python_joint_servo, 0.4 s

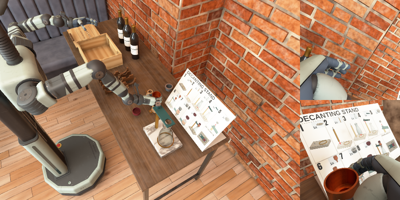R joints 106 -1 -2 86 13 45 84, 678 -239 144, 74 43 -52, 51 -86 3, 50, tips 13 10 104, 20 72 106, 5 72 105, -8 36 47. L joints 141 103 52 130 23 5 -6, 485 271 421, 44 -88 -18, -90 -44 -2, 81, tips 13 10 103, 18 -89 104, 3 -89 105, -11 -90 102. Torso joints 823. Base. Camera 247 -919 1112, 31 54 -78, 87 -49 1
right.servo_j([1.844, -0.012, -0.033, 1.493, 0.234, 0.783, 1.471])
right.gripper.move(0.050)
right.move_thumb(0.013, 0.010, 0.104)
right.move_index(0.020, 0.072, 0.106)
right.move_middle(0.005, 0.072, 0.105)
right.move_ring(-0.008, 0.036, 0.047)
left.servo_j([2.461, 1.792, 0.902, 2.272, 0.401, 0.087, -0.113])
left.gripper.move(0.081)
left.move_thumb(0.013, 0.010, 0.103)
left.move_index(0.018, -0.089, 0.104)
left.move_middle(0.003, -0.089, 0.105)
left.move_ring(-0.011, -0.090, 0.102)
torso.move(0.823)
base.move(0.000, 0.000, 0.000)

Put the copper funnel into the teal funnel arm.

right.servo_j([1.972, 0.012, 0.009, 1.662, 0.327, 0.821, 1.516])
right.gripper.move(0.035)
right.move_thumb(0.014, 0.024, 0.103)
right.move_index(0.020, 0.066, 0.105)
right.move_middle(0.005, 0.064, 0.104)
right.move_ring(-0.008, 0.035, 0.047)
left.servo_j([2.461, 1.796, 0.904, 2.274, 0.404, 0.086, -0.113])
